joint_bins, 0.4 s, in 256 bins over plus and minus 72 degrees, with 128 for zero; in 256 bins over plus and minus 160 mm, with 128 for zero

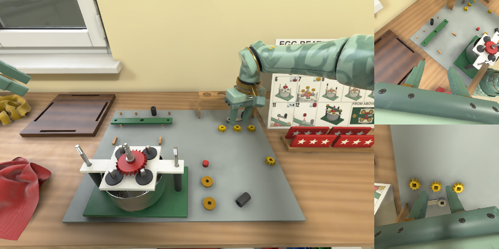R joints 117 15 -128 57 -82 85 -12, 647 -175 891, 0 0 -100, -33 95 1, 39. L joints 98 70 -58 89 146 -108 -3, 540 366 1089, 30 -53 -79, -87 -48 0, 50. Torso joints 239. Base. Head 0 42. Camera 193 0 1279, 74 0 -67, 0 -100 0

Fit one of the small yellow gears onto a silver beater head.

124 130 132 129 123 127 138 90 128 128 128 128 128 128 128 115 128 128 128 128 128 128
